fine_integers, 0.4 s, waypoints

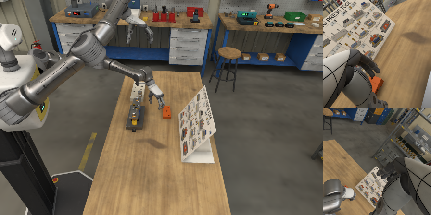R 659 129 573, 0 0 -100, 100 0 0, 104, tips 9 -10 133, 25 112 135, 7 113 135, -11 113 131. L 762 143 101, -2 -2 -100, -63 78 0, 66, tips 12 -9 134, 26 -92 135, 7 -92 135, -11 -43 71. Base. Camera 495 -1002 1031, 20 75 -63, 97 -24 3
65864,12941,57281,22211,22210,-47,10370,876,-999,13307,2488,11225,13492,651,11268,13534,-1137,11308,13134,76161,14290,10144,10325,-29370,149,6635,1186,-944,13379,2592,-9224,13515,652,-9174,13506,-1063,-4333,7100,0,0,0

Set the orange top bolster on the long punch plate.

65873,12938,57277,22220,22218,-43,10370,877,-993,13309,2491,11222,13493,654,11266,13535,-1140,11305,13136,82024,14833,7292,16817,-26505,-5,6643,1228,-915,13381,2592,-9179,13524,650,-9110,13508,-1066,-4397,7060,1,1,-1
